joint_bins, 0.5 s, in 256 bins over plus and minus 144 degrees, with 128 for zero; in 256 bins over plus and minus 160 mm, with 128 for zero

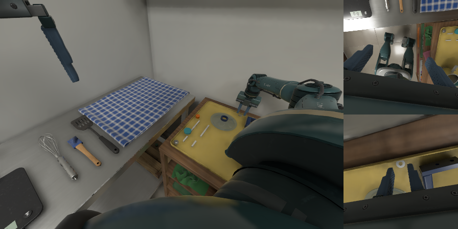R joints 44 80 -61 45 -83 73 -146, 324 -723 815, 1 0 -100, -95 -31 -1, 28. L joints 141 19 -100 91 138 -97 71, 351 33 1225, 0 0 -100, 0 -100 0, 110. Torso joints 376. Base. Head -35 42. Camera 98 -48 1311, 61 -43 -67, -57 -82 0

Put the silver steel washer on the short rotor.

127 126 128 125 129 127 127 65 128 128 128 128 128 128 128 255 128 128 128 128 128 128
